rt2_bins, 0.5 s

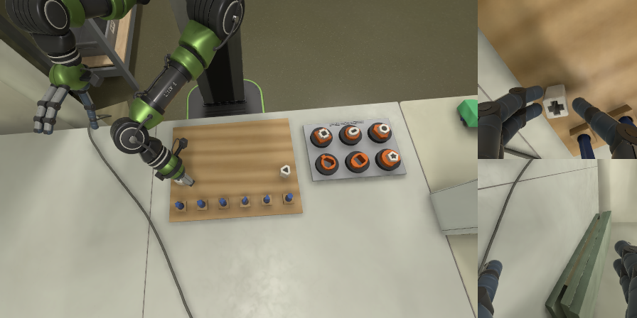R 460 -318 255, 82 -21 -53, 51 -13 85, 126, tips 0 -75 146, 12 74 147, -12 74 147. L 550 -108 52, -2 -3 -100, 59 80 -4, 34, tips 0 26 146, 12 -24 147, -12 -25 147. Base. Camera 771 99 742, -36 -3 -93, 7 100 -6

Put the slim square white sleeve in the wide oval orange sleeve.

0 128 128 128 128 128 128 0 128 128 128 128 128 128 128 128 128 128 128 128 128 128 128 216 128 121 128 128 134 128 128 134 128 128 128 128
